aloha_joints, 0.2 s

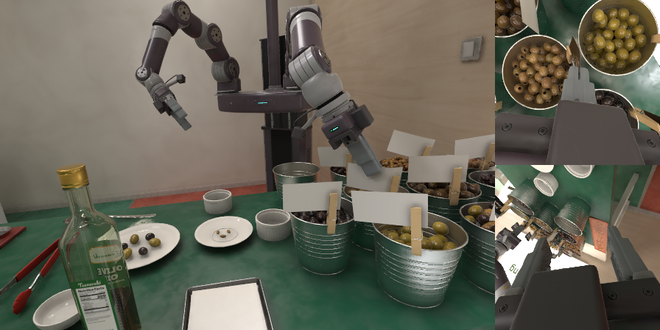R joints 3 33 22 96 62 56 -14, 456 -45 270, -3 73 -68, -61 -55 -57, 72. L joints 29 68 6 49 142 -57 -96, 515 569 203, -16 50 -85, 99 6 -15, 0. Torso joints 769. Camera 1052 690 376, -75 -60 -29, -61 79 -7
[0.500, 1.188, 0.104, 0.849, 2.475, -0.991, -1.683, 0.00, 0.051, 0.567, 0.380, 1.670, 1.075, 0.977, -0.251, 0.77, 0.769]

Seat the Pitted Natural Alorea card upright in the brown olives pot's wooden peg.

[0.512, 1.194, 0.092, 0.839, 2.510, -0.997, -1.712, 0.00, 0.051, 0.568, 0.380, 1.670, 1.075, 0.977, -0.250, 0.77, 0.769]
